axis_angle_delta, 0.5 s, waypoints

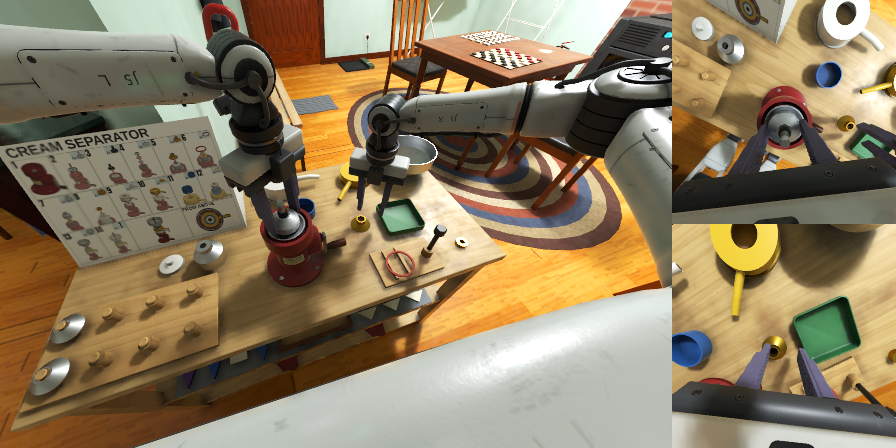R 528 -227 58, 0 0 -100, -56 -83 0, 50. L 456 6 173, 0 0 -100, 66 -75 0, 57. Base. Head -15 52. Camera 143 -20 521, 60 -16 -78, -26 -96 0

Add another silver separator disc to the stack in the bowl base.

right position: 0.0 0.0 0.0; rotation: -0.30 -0.33 0.89 0.3; gripper: 4.9
left position: 0.0 0.0 0.2; rotation: -0.27 -0.11 0.96 0.4; gripper: 7.3
base: 0.0 0.0 0.0
